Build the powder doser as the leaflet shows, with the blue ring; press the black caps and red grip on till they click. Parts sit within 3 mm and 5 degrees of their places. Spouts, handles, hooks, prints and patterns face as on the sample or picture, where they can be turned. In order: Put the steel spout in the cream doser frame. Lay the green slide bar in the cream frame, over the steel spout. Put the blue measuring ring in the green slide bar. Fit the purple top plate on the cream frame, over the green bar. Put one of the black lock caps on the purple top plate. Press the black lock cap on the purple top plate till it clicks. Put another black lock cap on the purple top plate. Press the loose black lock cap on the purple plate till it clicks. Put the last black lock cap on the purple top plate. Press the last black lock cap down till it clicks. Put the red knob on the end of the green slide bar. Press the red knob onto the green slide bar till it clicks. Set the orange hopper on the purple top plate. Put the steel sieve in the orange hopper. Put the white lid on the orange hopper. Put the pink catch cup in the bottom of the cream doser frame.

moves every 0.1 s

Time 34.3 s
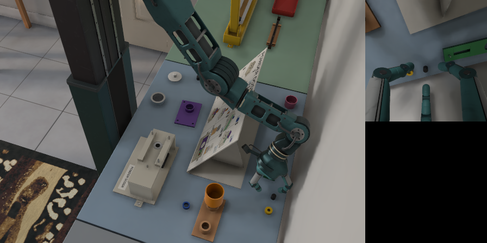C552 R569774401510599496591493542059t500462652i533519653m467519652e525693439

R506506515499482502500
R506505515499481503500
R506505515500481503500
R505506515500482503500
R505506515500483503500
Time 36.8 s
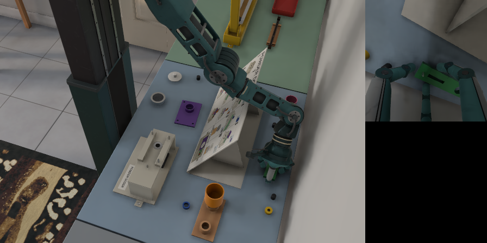C552 R574786418500600500538500592050t500467652i529517653m470517652e527695450

Rt500507498i490494497m510494498
Rt500502500i498499500m501499500
Rt500504500i496498500m503498500
Rt500503501i501501501m498501501
R501502500t500506498i491495496m509495497
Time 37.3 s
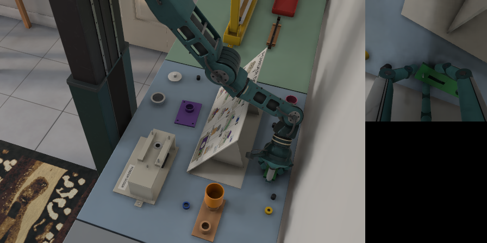C552 R574787418500600500538500592045t500471652i526515653m472516652e528694450

Rt500514494i479488490m522488490
Rt500522489i469482482m532482482
Rt500520490
R500501500t500518491
hold
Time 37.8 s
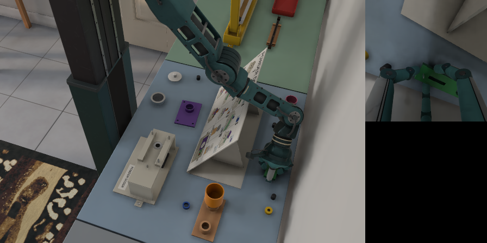C552 R574787418500600500538500592038t500476650i524514651m474515651e528694450

hold
R501497500
R500491499
R498485495501500500500
R495481490502501499500
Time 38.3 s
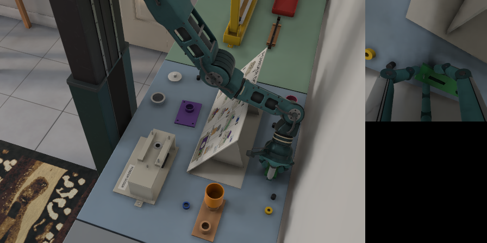C552 R574782417500600501539499592038t500476650i524514651m474515651e524697450

R492471483503501498500
R489463477503501498500
R487458474504501498500
R487457473504501498500
R487457472504501498500
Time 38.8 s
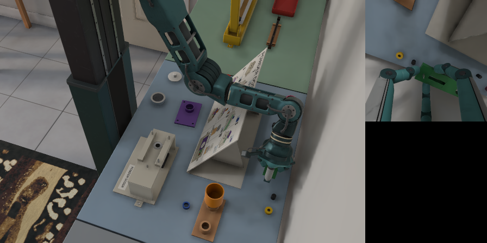C552 R568763406504600506540493591038t500476650i524514651m474515651e514702447

R487458472504501498500t500517492i470484482m531483482
R485458473503501497500
R482458474503501497500i470484482m531483482
R479458476502500496500i470484482m531484482
R476459478500500495500i470484482m531484482
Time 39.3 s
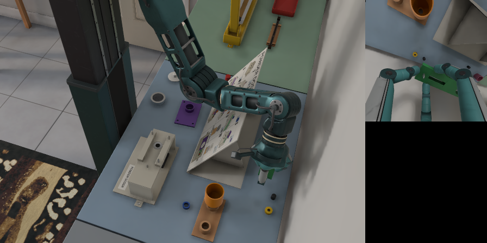C552 R558737390511599512540485590038t500476650i524514651m474515651e511701439

R470462481499500494500i470484482m531484483
R466465484497500492500i469484482m531484483
R461468488495500491500t500516493i469484482m531484483
R456474493494500491500i469484482m531484483
R451483499493499493500i469484482m531484483
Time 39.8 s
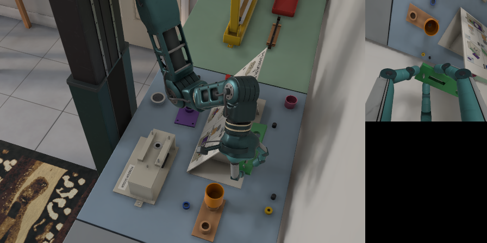C552 R537720384526596504538486592038t500476650i524514651m474515651e500704437

R449492504494499495500i469484482m531484483
R449501508496499499500i469484482m531484483
R450509511497499502500i469484482m531484483
R451515513498499504500i469484482m531484483
R453519514499499505500i469484482m531484483
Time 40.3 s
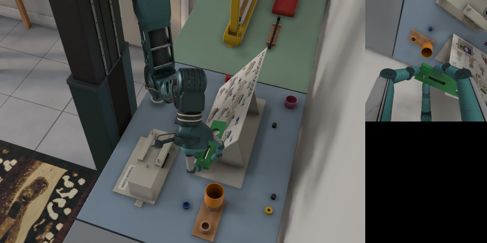C552 R510722389526597498536493593038t500476650i524514651m474515651e484710450

R455523515500499507500i469484482m531484483
R456525516500499508500i469484482m532484483
R458527517500499508500i469484482m532484483
R459528517501499508500i469484482m532484483
R460529516501499509500i469484482m532485483
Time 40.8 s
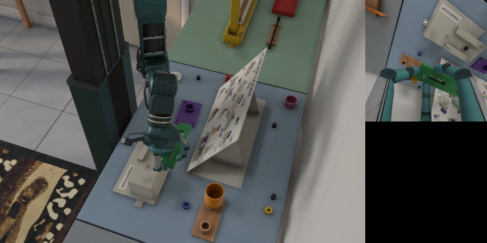C552 R489735397514599499535496594038t500476650i524514651m474515651e477711470

R462531515500499508500i469484482m532485482
R468531513500500507500i469485482m532485482
R473530511501500506500i469485482m532485482
R479528508501499505500i469485482m532485482
R484525506500499503500i469485482m532485482
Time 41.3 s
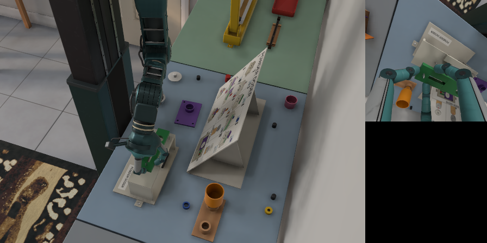C552 R471752404502600500533499594038t500476650i524514651m474515651e479709485

R490522504500500502500i469485482m532485482
R494518503i469485482m532485482
R498513501i469485481m532485482
R499508500i469485481m532485482
R500504500i469485481m532485482
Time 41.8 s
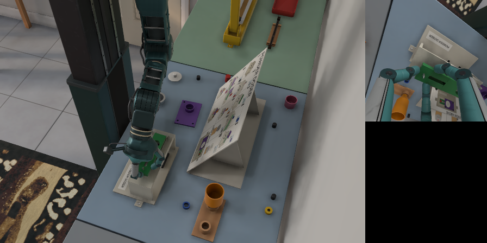C552 R469759405500600500534500594038t500476650i524514651m474515651e480709487

Ri469485482m532485482
R500501500i469485482m532485482
Ri469485482m532485482
Ri469485482m532485482
Ri469485482m532485482
Ri468485482m532485482
Ri468485482m532485482
R500502500i468485482m533485482
R499505499i468485482m533485482
R499508498501500499500i468485482m533486482
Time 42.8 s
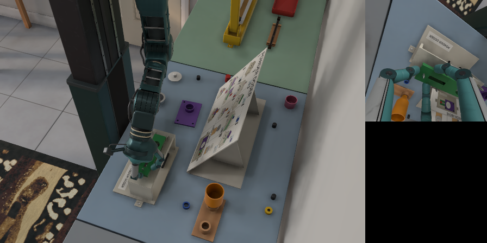C552 R468760405500600500534500594038t500476650i524514651m474515651e480709487

R499510498i468485482m533486482
R500510498i468485482m533486482
R500509499i468486482m533486482
R500508500i468486482m533486482
Ri468486482m533486482
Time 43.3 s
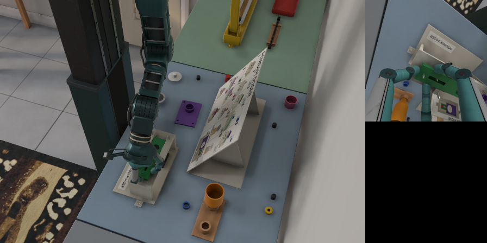C552 R468764405501600501533499594038t500476650i524514651m474515651e480709486

Rt500515494i468486482m533486482
R500502500i468486482m533486482
Ri468486481m533486481
Rt500512495i475489487m526489487
R500501499501500500500t500504499i491496497m509496497
Rt500499500i500500501m500500501
R500500499t500499500i501500500m499500500
Rt500498500i501501500m499501500
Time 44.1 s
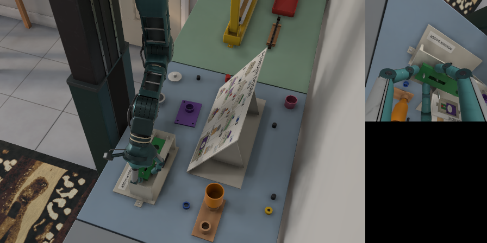C552 R468764404501600502533498594042t500474651i526515652m472516652e480709486

R500501499t500498499i501501499m499501499
Rt500493500i504502499m496502499
Rt500490501i507504500m494504500
Rt500491502
Rt500494502m497501501
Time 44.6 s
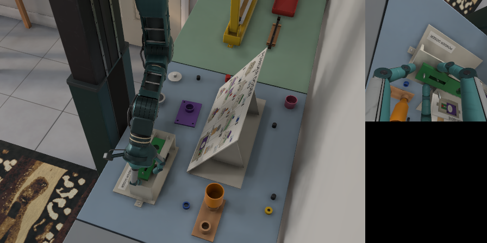C552 R468764404501600502533498594055t500466651i531518652m468519652e480709485

Rt500497501i502501501
Rt500498500
hold
R500500500t500499500
R500494500
R500487499500501500500
R501484494499505500500
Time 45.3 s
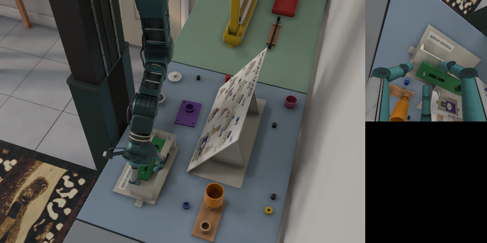C552 R468761404501600502534498594062t500461652i534520653m466520652e480709485

R502484489499510500500t500503500i497498500m502499500
R503489484500514500500t500508500i493496500m507496500
R504494479500517499500t500512500i489494500m510494500
R504498478499519499500t500511500i490494500m510494500
R503501478499519500500t500506498i492495497m508495497
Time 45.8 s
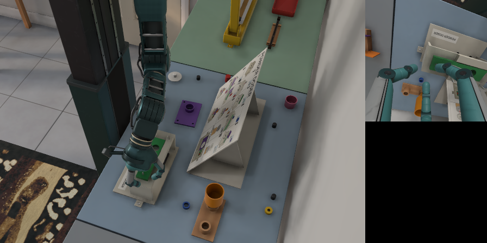C552 R470755395502600500558499582041t500472652i525514653m475515653e478711475

R503503478500518500500t500501500i498499500m501499500
R504504478500518499500t500503500i496498499m504498499
R504505479499518499500t500512496i485492494m514492494
R504505479499519500500t500501500i499499500m501499500
R504506479499519500500t500497501i504502502m497502502
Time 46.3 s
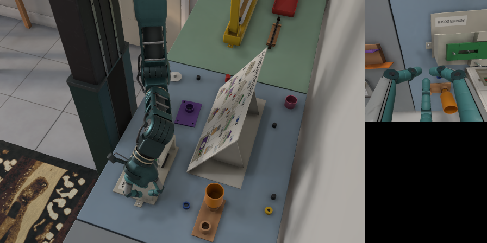C552 R472757384503600498582499557017t500481650i514508649m486508649e478712460

R504507479499518499500
R503507480499518498500
R503506481500518498500
R504506483500518498500
R504506484499518498500
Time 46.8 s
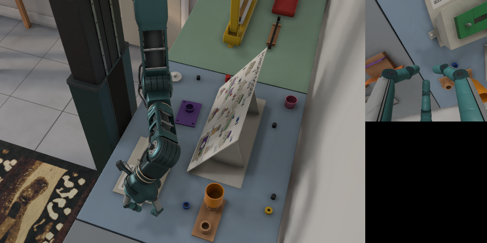C552 R473760373504600496597497526033t500475652i522512653m479512652e480709445

R503507486499519498500
R503507487499519498500
R504506487499518497500
R504506488499518497500
R503506490499518497500
